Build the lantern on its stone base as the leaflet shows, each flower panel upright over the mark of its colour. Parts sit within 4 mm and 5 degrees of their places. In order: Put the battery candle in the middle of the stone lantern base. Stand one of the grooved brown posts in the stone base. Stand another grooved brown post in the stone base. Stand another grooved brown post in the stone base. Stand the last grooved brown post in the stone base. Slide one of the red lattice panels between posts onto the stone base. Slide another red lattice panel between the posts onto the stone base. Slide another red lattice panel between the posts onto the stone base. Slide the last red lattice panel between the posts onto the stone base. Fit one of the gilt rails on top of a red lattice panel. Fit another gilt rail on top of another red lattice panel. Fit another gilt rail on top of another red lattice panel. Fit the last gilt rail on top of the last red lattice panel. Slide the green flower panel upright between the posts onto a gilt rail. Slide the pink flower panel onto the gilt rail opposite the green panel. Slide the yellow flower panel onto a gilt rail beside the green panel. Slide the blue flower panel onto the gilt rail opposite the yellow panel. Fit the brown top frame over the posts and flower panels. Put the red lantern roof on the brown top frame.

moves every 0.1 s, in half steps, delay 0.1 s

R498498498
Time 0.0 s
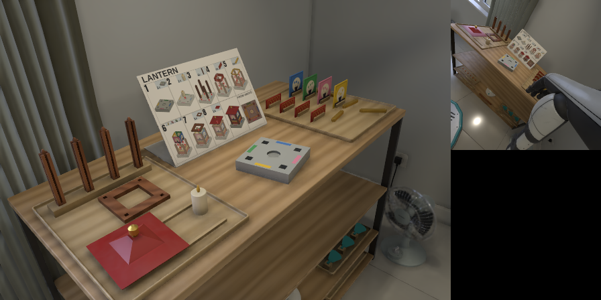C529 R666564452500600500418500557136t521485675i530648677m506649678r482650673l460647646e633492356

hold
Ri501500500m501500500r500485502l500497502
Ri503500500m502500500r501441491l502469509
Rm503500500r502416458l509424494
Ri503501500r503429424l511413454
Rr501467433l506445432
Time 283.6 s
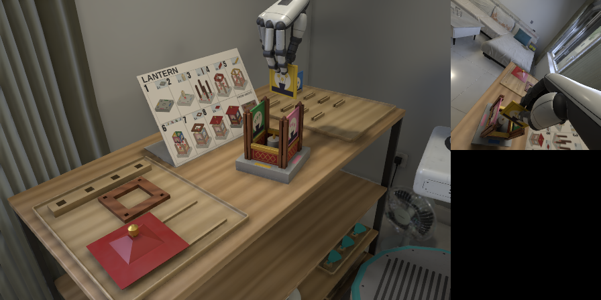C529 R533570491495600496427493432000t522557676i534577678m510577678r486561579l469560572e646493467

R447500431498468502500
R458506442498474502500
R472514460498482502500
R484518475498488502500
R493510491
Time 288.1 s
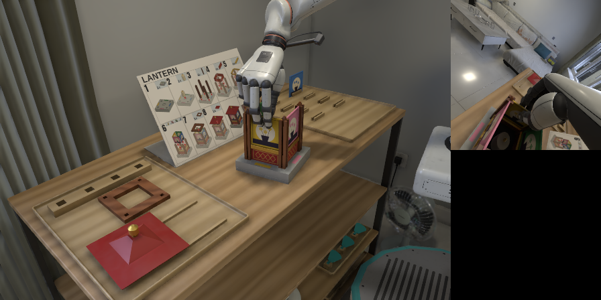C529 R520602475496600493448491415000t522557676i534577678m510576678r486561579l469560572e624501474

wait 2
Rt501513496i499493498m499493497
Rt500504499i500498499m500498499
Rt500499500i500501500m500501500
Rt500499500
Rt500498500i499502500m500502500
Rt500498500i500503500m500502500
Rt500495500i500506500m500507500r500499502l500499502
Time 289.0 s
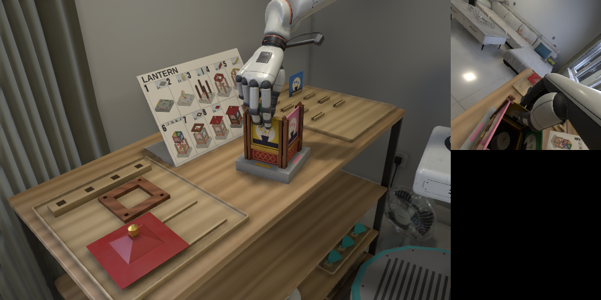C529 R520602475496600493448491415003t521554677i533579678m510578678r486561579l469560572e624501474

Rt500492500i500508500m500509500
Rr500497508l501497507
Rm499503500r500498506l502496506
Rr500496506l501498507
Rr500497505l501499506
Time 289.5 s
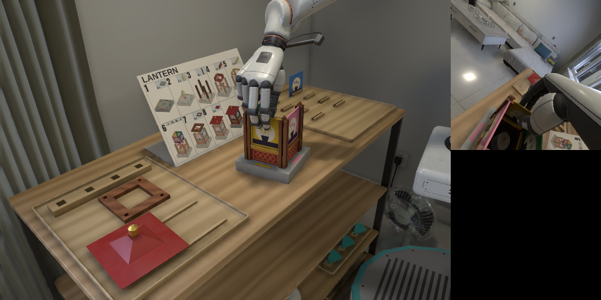C529 R520602475496600493448491415020t521546677i533587678m509587678r486557587l470555580e624501474

R504496500r500498504l500501504
R504486500r500500503l500500503
R502472502r500501502
R502454504
R505444508500502500500r500501502
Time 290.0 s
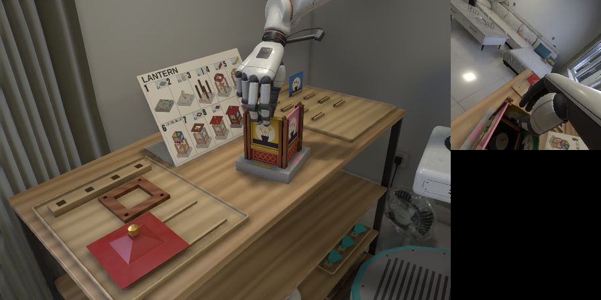C529 R520598475495600493448491415020t521546677i533587678m509587678r486556592l469556585e625500473

R510438521500508500500l501500500
R516438541500514500500
R524446566500522500500
R530458584500528498500
R533472593500532498500
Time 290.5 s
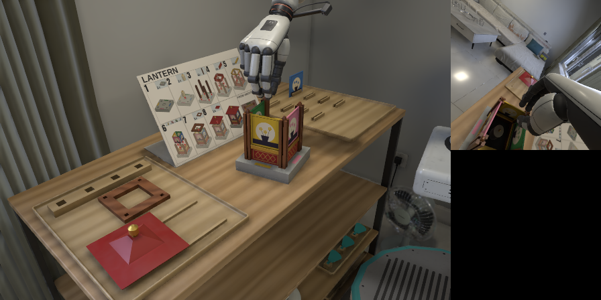C529 R525582489494600493435491425020t521546677i533587678m509587678r486557594l470556585e634497473

R533482599500534500500
R533490601500534500500
R535496601502534500500
R533500599502534500500
R533502599502534498500
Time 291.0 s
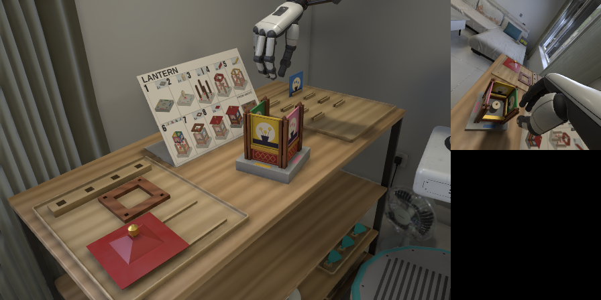C529 R533579513492600494416490447020t521546677i533587678m509587678r486557594l470556585e640495475

R533508601502536498500
R533510599504534500500
R535512601504534500500
R533514599502534500500
R533516599502534500500
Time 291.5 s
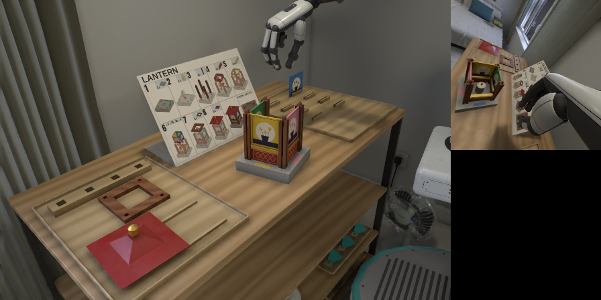C529 R542582541492600497403491477020t521546677i533587678m509587678r486557594l470556585e643495479

R533516597502534500500
R533518597504534500500
R531520596504534500500
R531522596502534500500
R531522596504534500500
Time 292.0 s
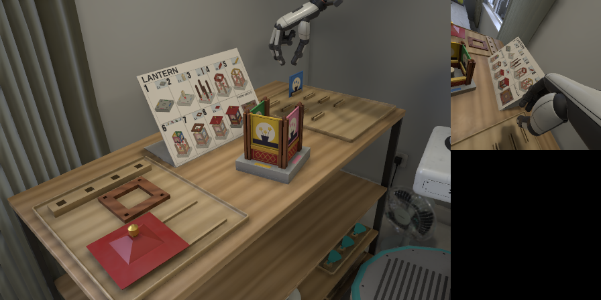C529 R552588571491600499401492512020t521546677i533587678m509587678r486557594l470556585e643498488

R531524598504534500500
R531524596504534500500
R531526594504534500500
R531528596504534500500
R529532594504532500500
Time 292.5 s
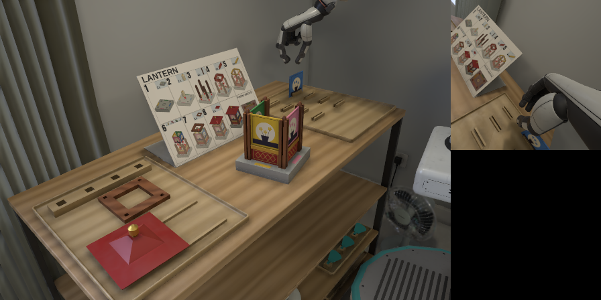C529 R561595598492600502410492543020t521546677i533587678m509587678r486557594l470556585e642503498

R529534594504532500500
R528536590504532500500
R528536586504532500500
R523536570504526500500
R517534555504520500500
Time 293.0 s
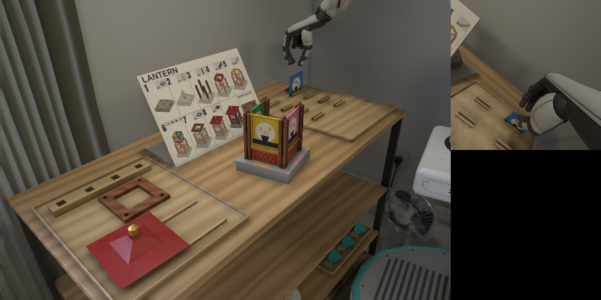C529 R569605621493600504425493566020t521546677i533587678m509587678r486557594l470556585e639512510

R509530535504512500500
R504526520504508500500
R501514506
hold
hold
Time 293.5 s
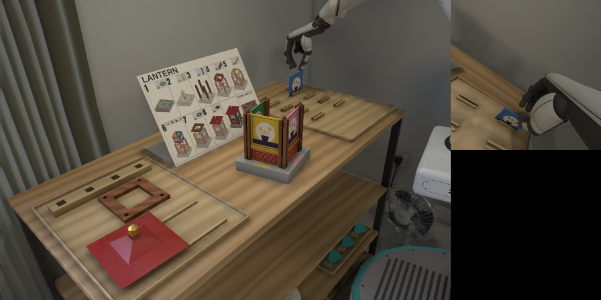C529 R570610627494600505430492571020t521546677i533587678m509587678r486557594l470556585e638515514

hold
hold
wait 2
R500498496
hold
R500498496
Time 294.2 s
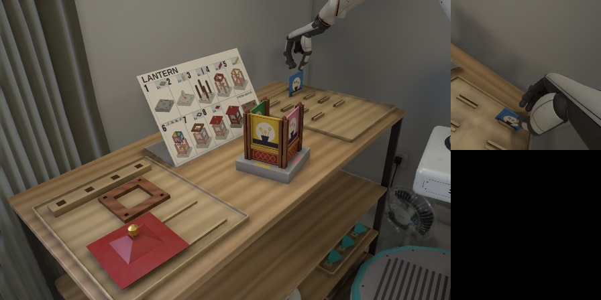C529 R570610627494600506430492571020t521546677i533587678m509587678r486557594l470556585e638514513

hold
hold
hold
R502512500
R502528500
R502540500
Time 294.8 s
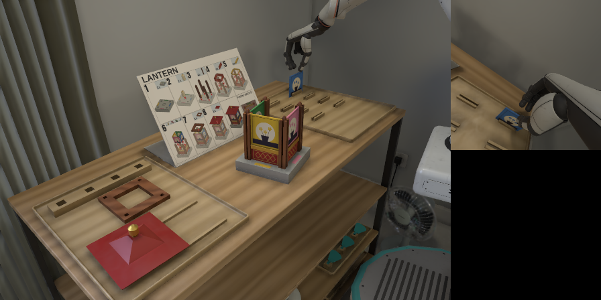C529 R570613627494600506430492571020t521546677i533587678m509587678r486557594l470556585e638515514

R502540500
R502534498
R502524496
R500510498
hold
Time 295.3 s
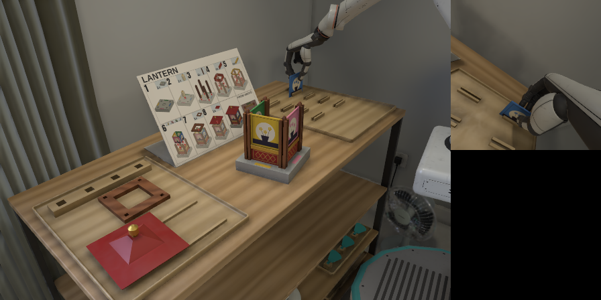C529 R570622627494600505430492571020t521546677i533587678m509587678r486557594l470556585e637518516

R500496498
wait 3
Rt500506500i500495500m500495500
hold
Rt500506500i500495500m500495500
Rt500505500i500495500m500495500
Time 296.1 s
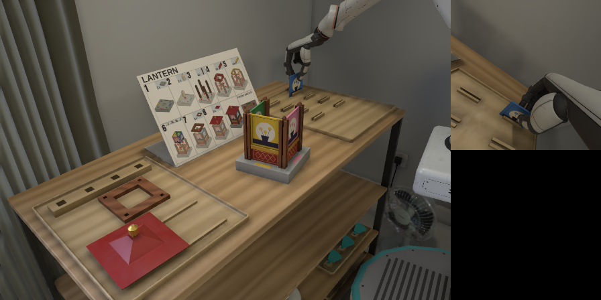C529 R570621627494600506430492571012t522550677i533584678m509584678r486557594l470556585e637518516

Rt500505500i500495500m500495500
Rt500505500i500494500m500495500
Rt500505500i500494500m500494500
Rt500504498i500498499m500498499
Rt501511496i499496498m500496497r499501497l500500497
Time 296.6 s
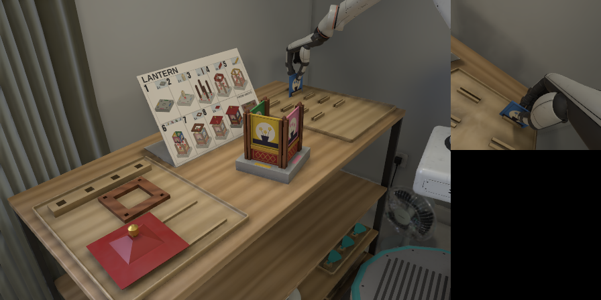C529 R570621627494600506430492571001t522555678i534577679m509577679r486557594l470556585e637518516

Rt502519492i498494496m499493495r500500496l501500496
R502490498t502519493i498492497r500500496
R502478498i498491497m499491496r500500496l501501496
R500464496r500500496
R497456490500502500500r500500496l501501497
